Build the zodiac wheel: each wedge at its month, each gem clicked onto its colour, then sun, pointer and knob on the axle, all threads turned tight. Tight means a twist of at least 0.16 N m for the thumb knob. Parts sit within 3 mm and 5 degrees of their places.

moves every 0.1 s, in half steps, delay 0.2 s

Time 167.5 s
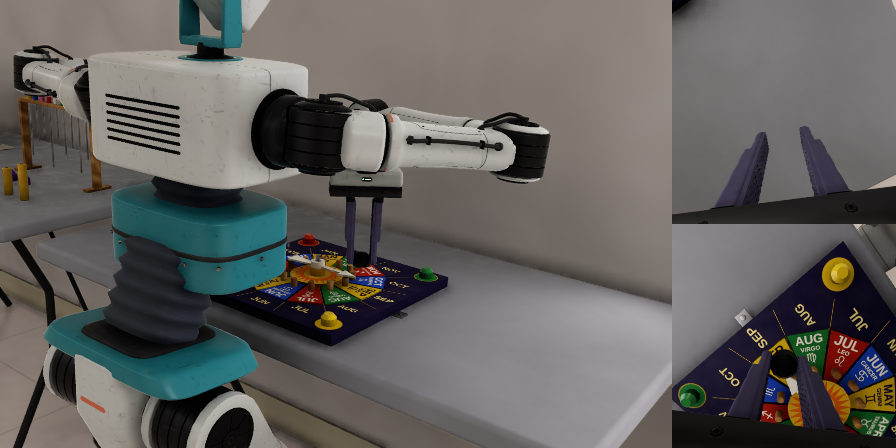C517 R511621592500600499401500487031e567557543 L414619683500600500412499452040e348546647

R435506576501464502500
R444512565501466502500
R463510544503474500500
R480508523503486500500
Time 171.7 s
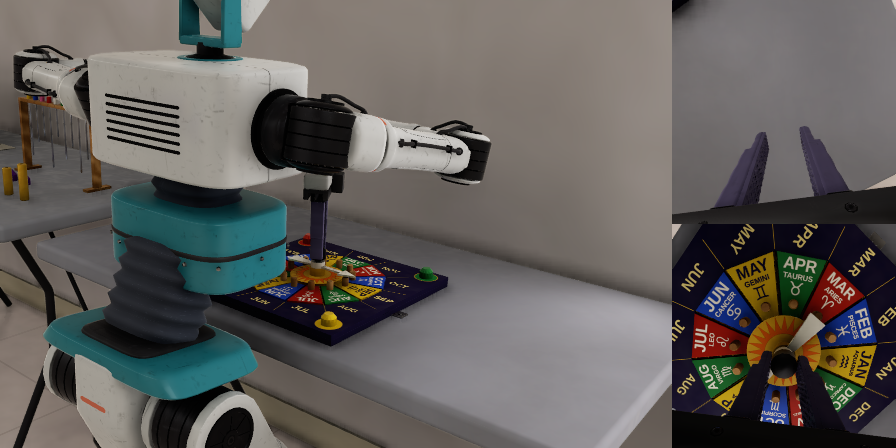C517 R495627612500600500531500595031e553565564 L414619683500600500412499452040e348546647

R502500499500604500500
R502500499500604500500
R500500500498604501500
R500500500498604501500e500492503
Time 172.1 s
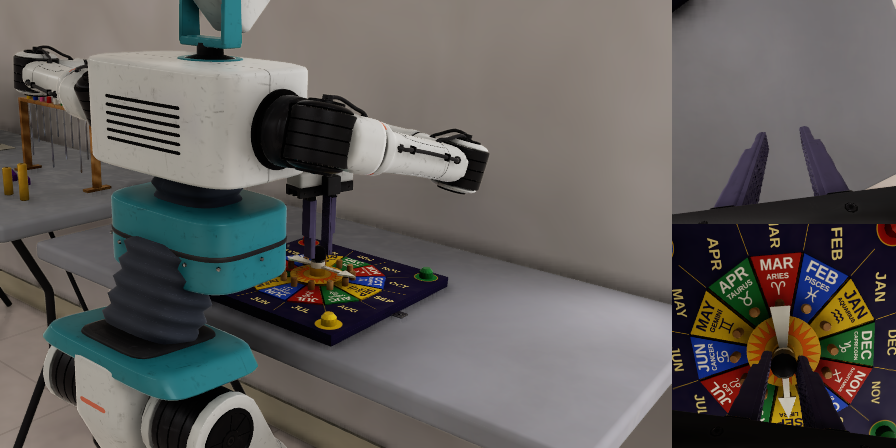C517 R495627612500600501589499546031e552569564 L414619683499600500412499452040e348546647

R500500500498604501500
R500500500498604501500
R500500500500604500500
R500500500500604500500e503492500
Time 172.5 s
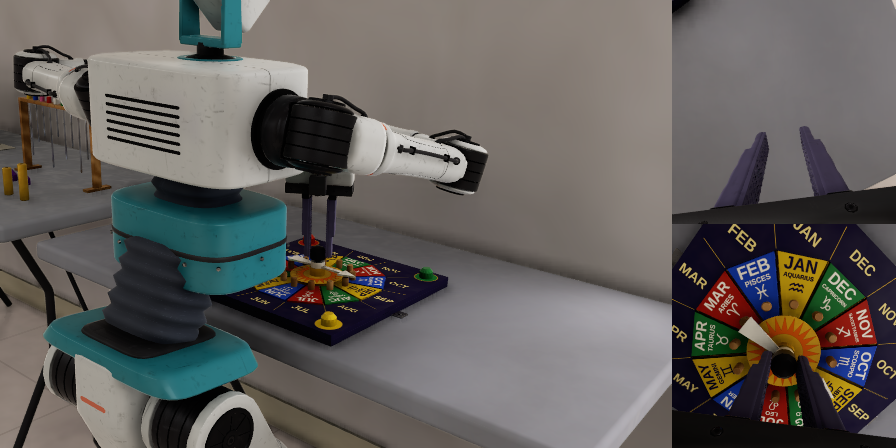C517 R495627612500600500595499470031e552570564 L414619683500600500412499452040e348546647

R500500500500604500500
R500500500500604500500e502500499
R500500500500604500500
R500500500500604500500
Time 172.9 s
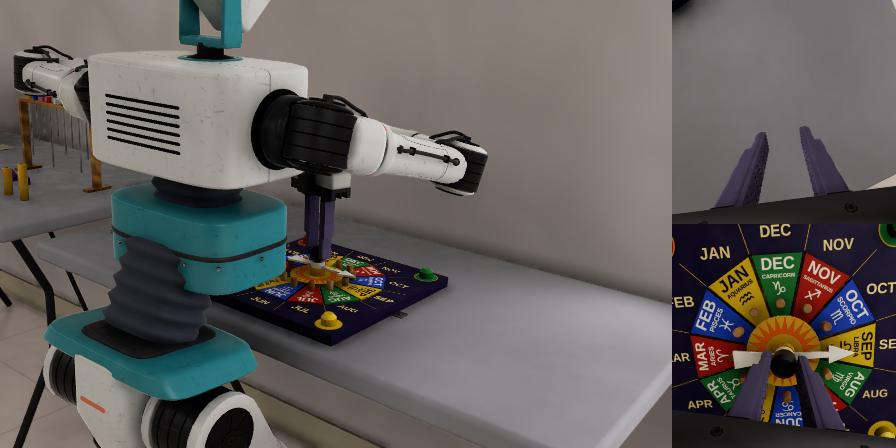C517 R495627612500600500547499412031e552570564 L414619683499600500412499452040e348546647

R500500500500598500510
R500500500500564500500
R500500500500526500500
R500500500500498500500
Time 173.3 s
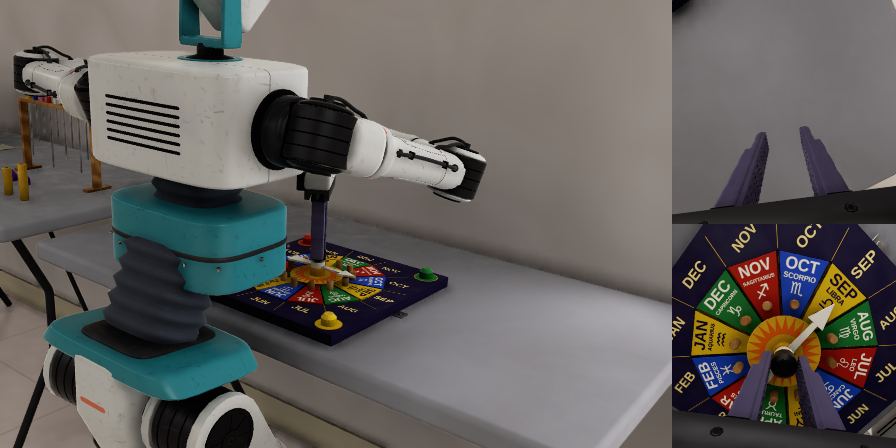C517 R495627612500600500477500403031e551572564 L414619683499600500412499452040e348547647

R500500500500474500500
R500500500500440500500
R500502500500412500500
R500500500500400500500
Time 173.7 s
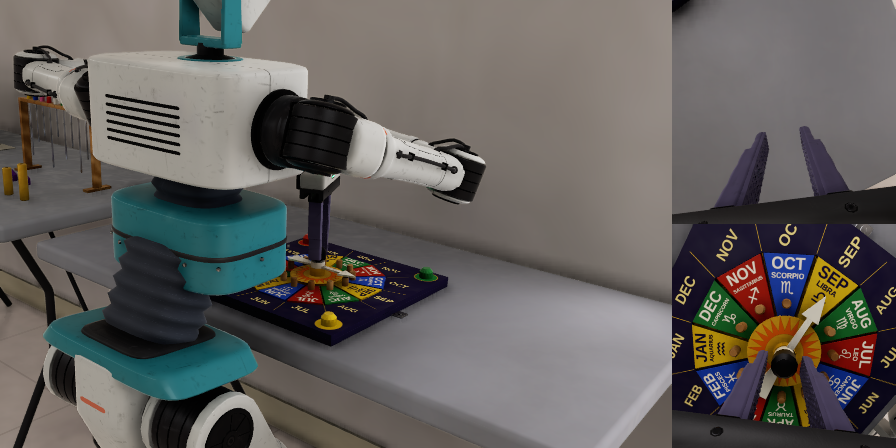C517 R495627612500600500479500402041e551572564 L414619683499600500412499452040e348546647

R500500500500398500500
R500500500500398500500
R500500500500398500500
R500500500500396500500
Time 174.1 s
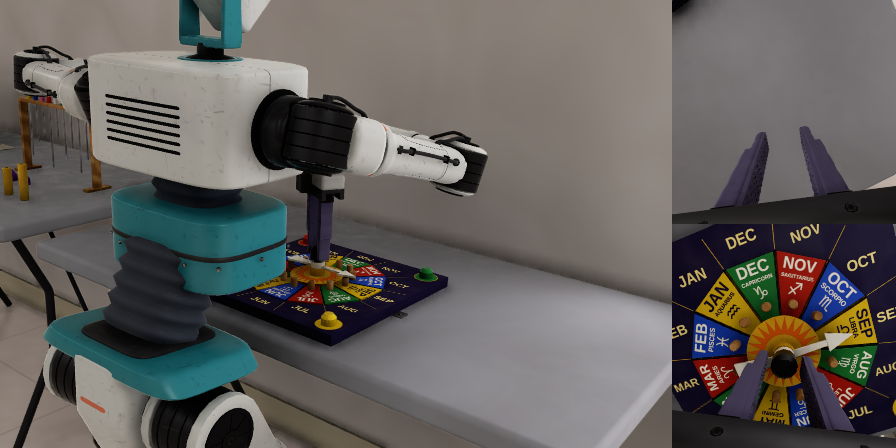C517 R495627612501600499556499417041e552568565 L414619683499600500412499452040e348547647

R500500500500396500500
R500500500500398500500
R499500498500398500500
R500498500500396500500
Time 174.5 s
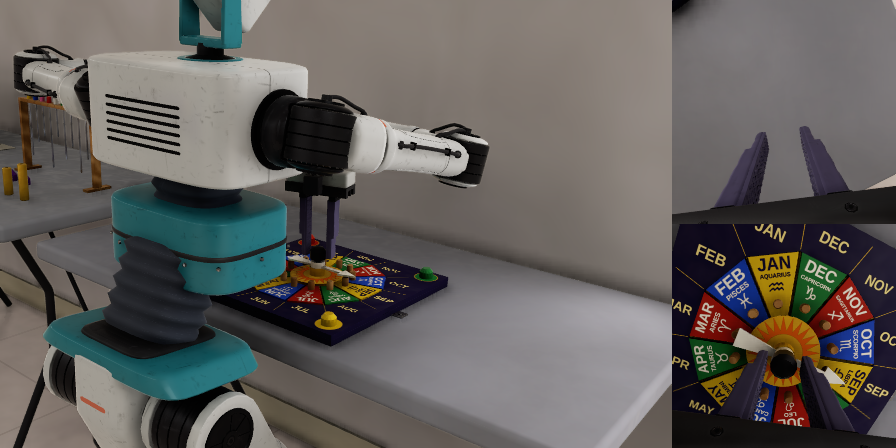C517 R495627612501600500598499480041e553565565 L414619683499600500412499452040e348546647

R500500500500396500500
R500500500498398501500
R500500500498398501500
R501500502500398500500
